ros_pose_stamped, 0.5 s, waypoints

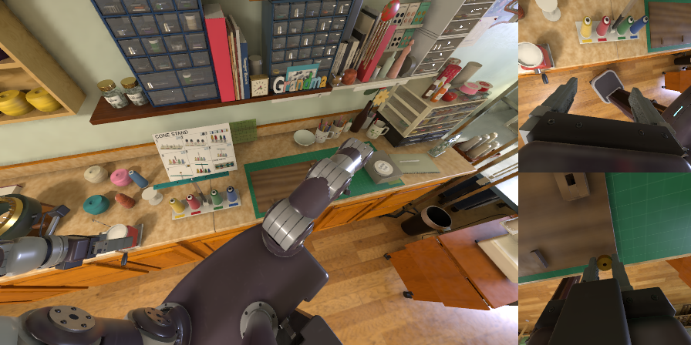R 106 -664 59, 0 0 -100, -45 -89 -1, 27. L 359 221 385, 13 -41 -90, -69 -69 22, 94. Base. Head -38 56. Camera -4 -47 928, 44 -34 -83, -62 -79 0
right_pose: {position: {x: 0.1058, y: -0.6639, z: 0.0593}, orientation: {x: -0.973, y: 0.232, z: -0.001, w: 0.003}}
right_gripper: {position: 0.0268}
left_pose: {position: {x: 0.3590, y: 0.2213, z: 0.3854}, orientation: {x: 0.908, y: -0.356, z: 0.138, w: 0.174}}
left_gripper: {position: 0.0940}
base: {forward: 0.0000, left: 0.0000, turn_left: 0.000}
head: {pan: -0.667, tilt: 0.978}

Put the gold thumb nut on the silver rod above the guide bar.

right_pose: {position: {x: 0.1946, y: -0.5293, z: 0.1340}, orientation: {x: -0.998, y: -0.064, z: -0.002, w: 0.001}}
right_gripper: {position: 0.0003}
left_pose: {position: {x: 0.3595, y: 0.2217, z: 0.3852}, orientation: {x: 0.908, y: -0.356, z: 0.138, w: 0.174}}
base: {forward: 0.0000, left: 0.0001, turn_left: 0.000}
